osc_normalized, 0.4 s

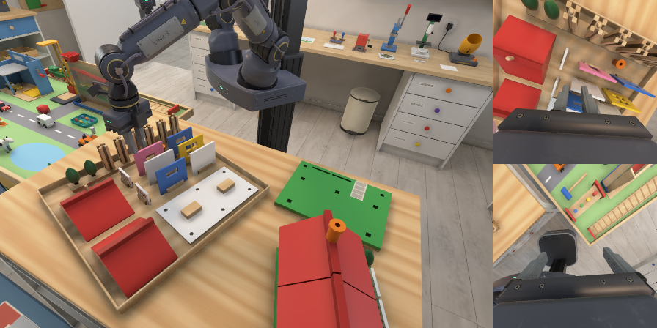R 374 -243 1049, 0 0 -100, 0 -100 0, 110. L 577 365 903, 0 -1 -100, -82 -57 1, 24. Base. Camera 619 1011 1345, -40 -65 -65, -87 49 4

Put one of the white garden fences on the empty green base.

[0.002, 0.002, 0.000, 0.000, 0.000, 0.000, -1.00, 0.125, 0.362, -0.256, 0.005, -0.002, -0.357, 0.57, 0.000, 0.000, 0.000]
